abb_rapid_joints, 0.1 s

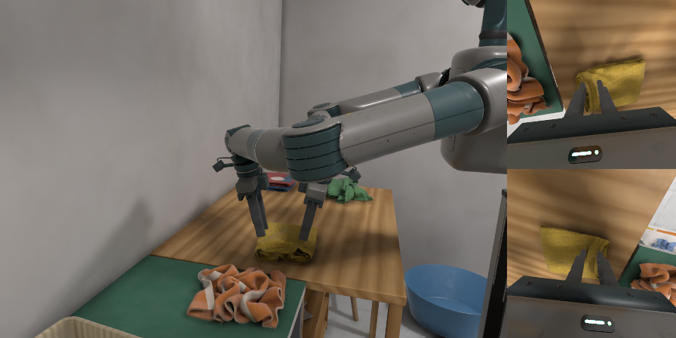R joints 74 -10 -96 93 -115 98 99, 478 166 836, 20 -14 -97, -6 99 -15, 28. L joints 74 37 -85 91 -90 85 -123, 595 182 837, -19 -14 -97, 8 -99 13, 28. Torso joints 713. Base. Camera 334 1135 1254, 28 -93 -24, -96 -29 1
T_ROB_R: MoveAbsJ [74.3,-9.7,-95.9,92.8,-115.3,98.1,99.1], vmax, fine, tool0;
T_ROB_R: g_MoveTo 27.8;
T_ROB_L: MoveAbsJ [73.6,36.7,-85.3,90.9,-89.6,84.9,-123.2], vmax, fine, tool0;
T_ROB_L: g_MoveTo 27.6;
Set_torso [713.1];
Set_base [0.0,0.0,0.0];

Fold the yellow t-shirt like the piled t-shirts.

T_ROB_R: MoveAbsJ [74.3,-9.6,-95.8,92.6,-115.0,98.2,98.8], vmax, fine, tool0;
T_ROB_L: MoveAbsJ [73.6,36.7,-85.3,91.2,-89.8,84.7,-122.8], vmax, fine, tool0;
